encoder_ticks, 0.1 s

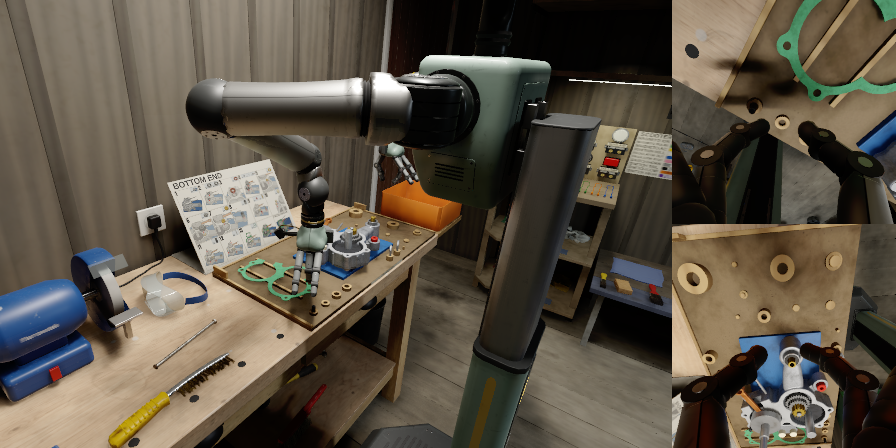R joints 118 64 -128 115 -74 6 -42, 450 -369 233, -1 0 -100, -100 0 1, 30, tips 0 -25 145, 23 102 129, 0 23 146, -23 103 129. L joints 91 36 -122 125 -64 -17 -65, 359 171 103, -1 1 -100, 50 -86 -2, 26, tips 0 23 145, 23 -102 129, 0 -21 147, -23 -102 129. Torso joints 921. Base. Camera -198 833 632, 54 -74 -40, -80 -60 4
3393,2773,586,3354,1210,2120,1567,30,0,-25,145,23,102,129,0,23,146,-23,103,129,3079,2460,660,3474,1323,1856,1310,26,0,23,145,23,-102,129,0,-21,147,-23,-102,129,921,0,0,2048

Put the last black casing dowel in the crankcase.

3394,2772,586,3353,1209,2121,1567,30,0,-25,145,23,102,129,0,22,146,-23,103,129,3063,2521,628,3522,1342,1802,1281,26,0,22,145,23,-102,130,0,-21,147,-23,-102,129,920,0,0,2048
